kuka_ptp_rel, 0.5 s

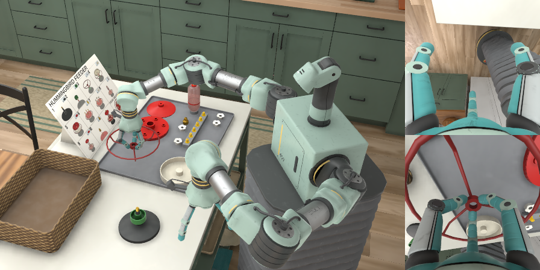R joints 92 58 -110 66 -107 88 -27, 535 -510 98, 0 0 -100, -99 -14 0, 26, tips 0 -19 146, 18 11 146, -19 11 146. L joints 109 36 -86 111 -112 121 -54, 429 142 324, 0 0 -100, 0 -100 0, 142, tips 0 82 147, 71 -41 147, -71 -41 147. Torso joints 387. Base. Camera 690 1013 1362, -22 -75 -63, -96 27 1

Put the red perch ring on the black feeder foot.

R: PTP_REL {A1 4.81, A2 -7.59, A3 -0.02, A4 12.65, A5 -1.45, A6 2.99, A7 18.58}
R: GRIP(10.1)
R: SET_thumb({thumb_x 0.0, thumb_y 2.7, thumb_z -1.2})
R: SET_index({index_x -2.1, index_y -2.0, index_z -2.0})
R: SET_middle({middle_x 3.0, middle_y -2.0, middle_z -0.9})
L: PTP_REL {A1 0.16, A2 -0.12, A3 0.01, A4 -0.16, A5 0.07, A6 0.13, A7 -0.09}
SET_torso({t1 -1.3})
